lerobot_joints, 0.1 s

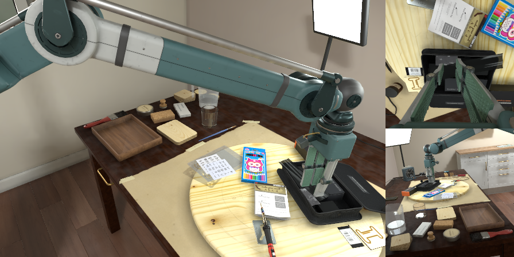R joints -13 66 109 0 90 -3, 1162 256 99, 0 0 -100, -27 96 0, 36. Torso joints 128. Camera 849 -392 684, -9 84 -53, 99 10 0
{"j1.pos": -12.8, "j2.pos": 66.0, "j3.pos": 108.7, "j4.pos": -0.2, "j5.pos": 89.9, "j6.pos": -3.0, "grip.pos": 22, "t1.pos": 127.9}

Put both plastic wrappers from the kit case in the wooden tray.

{"j1.pos": -12.8, "j2.pos": 66.7, "j3.pos": 109.3, "j4.pos": -0.2, "j5.pos": 90.1, "j6.pos": -3.0, "grip.pos": 22, "t1.pos": 127.9}
